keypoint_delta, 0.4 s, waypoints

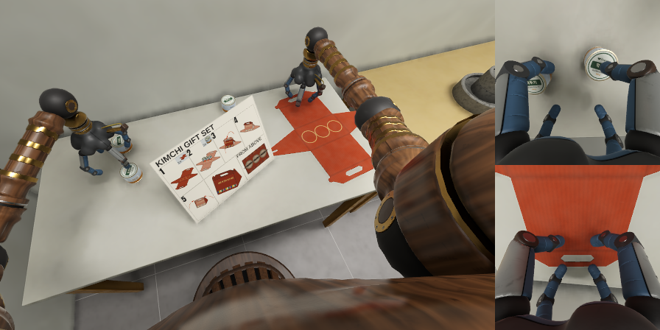R 259 778 821, 0 100 0, -94 0 33, 74, tips 0 -47 179, 47 0 179, 0 47 179, -47 0 179. L -518 734 448, 0 100 0, 87 0 -50, 119, tips 0 69 179, 70 0 179, 0 -70 179, -70 0 179. Base. Camera 1621, 0 87 49, 100 0 0

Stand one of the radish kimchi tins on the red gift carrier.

R500522500500500500500500500t500500500i500500500m500500500r500500500 L542504472504500498496500502t500500500i500500500m500500500r500500500
